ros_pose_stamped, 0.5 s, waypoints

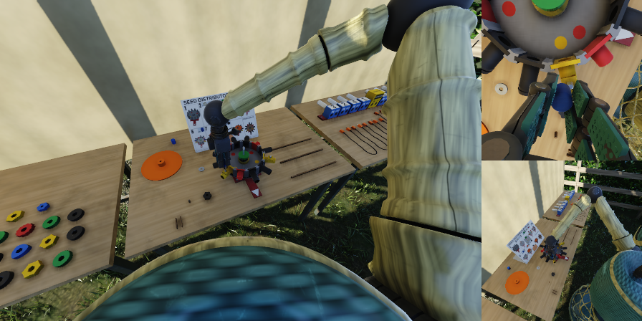R 599 41 972, 0 0 -100, -95 -31 0, 21. Base. Head -4 48. Camera 128 -6 1492, 67 -4 -74, -6 -100 0
pose: {position: {x: 0.5991, y: 0.0409, z: 0.9721}, orientation: {x: 0.810, y: -0.586, z: 0.003, w: 0.000}}
gripper: {position: 0.0211}
base: {forward: 0.0000, left: 0.0000, turn_left: 0.000}
head: {pan: -0.064, tilt: 0.838}

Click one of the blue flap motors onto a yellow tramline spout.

pose: {position: {x: 0.5886, y: 0.0329, z: 0.9591}, orientation: {x: 0.810, y: -0.586, z: 0.001, w: 0.004}}
gripper: {position: 0.0115}
